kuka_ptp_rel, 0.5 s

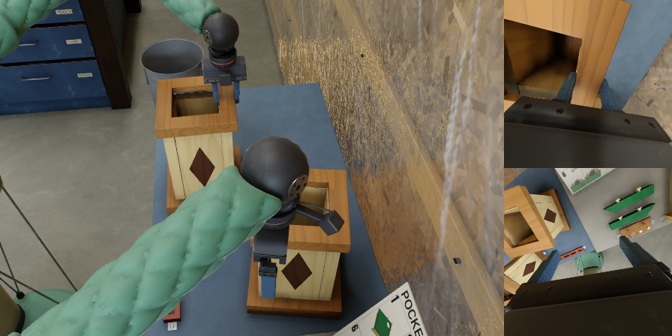R joints 104 36 -90 86 -80 98 -129, 870 -171 512, 0 0 -100, 0 -100 0, 110. L joints 115 68 -118 113 95 -82 -34, 692 426 345, 1 0 -100, 98 22 1, 43. Torso joints 712. Camera 901 -590 1175, -10 67 -73, 99 12 -2

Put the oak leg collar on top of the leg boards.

R: PTP_REL {A1 0.03, A2 0.03, A3 0.02, A4 0.11, A5 0.00, A6 0.01, A7 0.09}
L: PTP_REL {A1 -0.15, A2 0.01, A3 -0.03, A4 -0.15, A5 0.40, A6 -0.22, A7 -0.38}
L: GRIP(32.7)
